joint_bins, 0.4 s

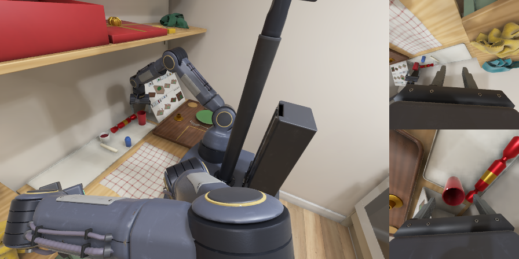R joints -10 56 -31 70 -3 49 51, 611 -302 861, 9 -15 -98, 83 55 0, 93. L joints -43 -32 -72 122 -8 41 -69, 346 373 1010, 58 -38 -72, 54 84 0, 40. Torso joints 510. Base. Camera -40 505 1472, 26 -77 -58, -91 -39 11

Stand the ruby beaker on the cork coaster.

134 139 131 127 130 118 128 202 128 128 128 128 128 128 128 93 128 128 128 128
